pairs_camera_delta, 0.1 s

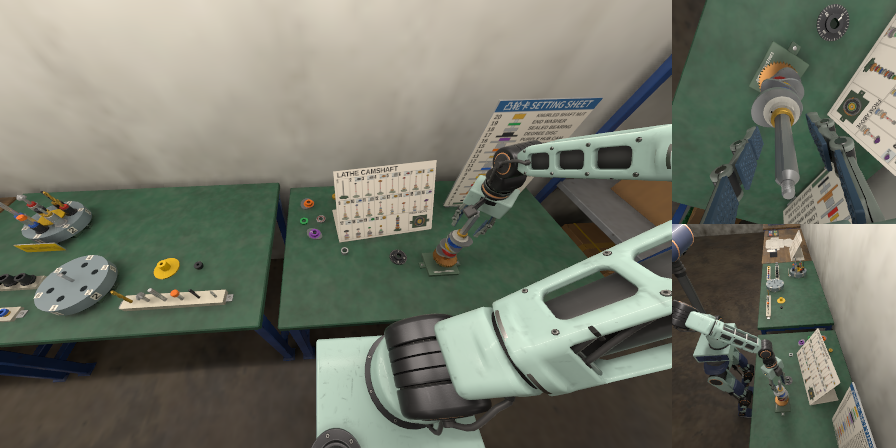R 410 5 698, 14 48 86, -77 -50 40, 56. Base. Camera 805, 0 -63 -78

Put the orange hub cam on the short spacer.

position x=-22 y=-1 z=-29 rotation rx=-0.1 ry=-0.2 rz=+0.1
